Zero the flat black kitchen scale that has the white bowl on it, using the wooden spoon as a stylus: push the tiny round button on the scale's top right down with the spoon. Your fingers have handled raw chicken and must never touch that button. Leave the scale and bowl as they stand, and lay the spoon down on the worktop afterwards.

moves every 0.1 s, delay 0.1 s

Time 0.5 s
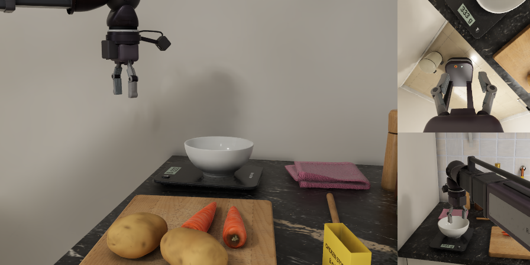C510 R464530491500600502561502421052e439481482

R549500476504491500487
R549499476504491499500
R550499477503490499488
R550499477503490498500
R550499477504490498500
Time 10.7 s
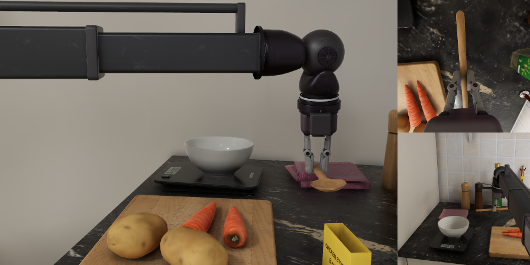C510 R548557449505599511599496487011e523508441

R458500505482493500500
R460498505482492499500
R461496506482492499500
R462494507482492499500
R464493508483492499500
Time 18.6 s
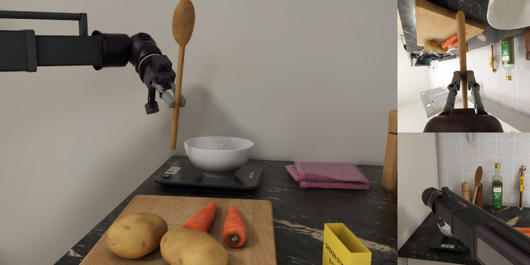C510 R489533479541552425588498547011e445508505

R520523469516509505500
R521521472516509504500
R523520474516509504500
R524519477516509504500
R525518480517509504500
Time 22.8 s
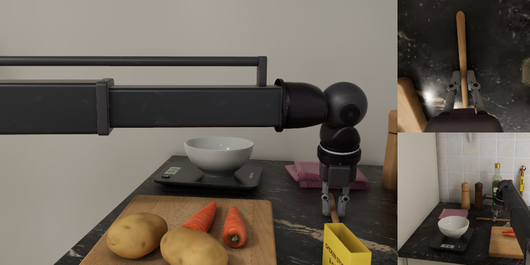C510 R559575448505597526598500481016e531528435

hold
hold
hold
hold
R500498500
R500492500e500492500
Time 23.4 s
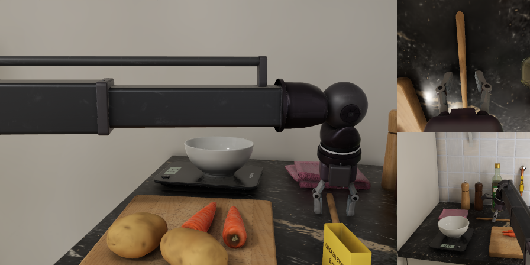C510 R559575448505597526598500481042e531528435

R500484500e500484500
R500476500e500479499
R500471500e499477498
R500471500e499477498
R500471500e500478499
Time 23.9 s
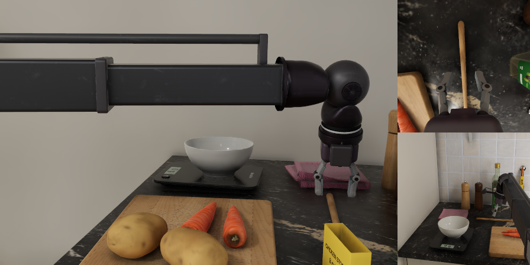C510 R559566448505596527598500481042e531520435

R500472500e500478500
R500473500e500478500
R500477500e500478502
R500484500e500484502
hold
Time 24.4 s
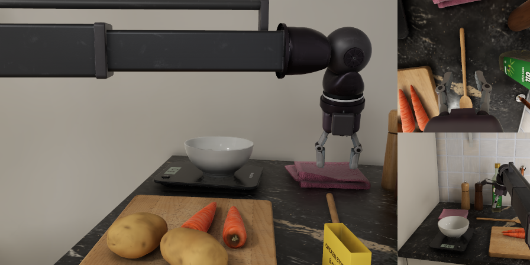C510 R559553448505596526598500481042e531507435

hold
hold
hold
hold
hold
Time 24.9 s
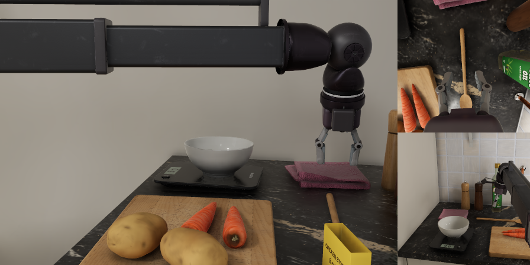C510 R559553448505597526598500481042e531506435

hold
hold
hold
hold
hold
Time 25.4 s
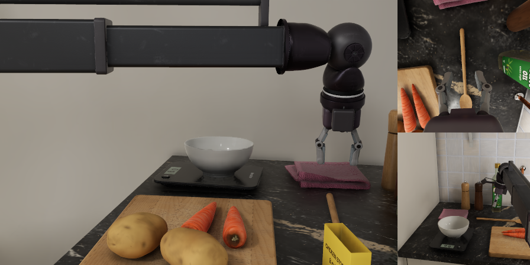C510 R559553448505597526598500481042e531506435

done
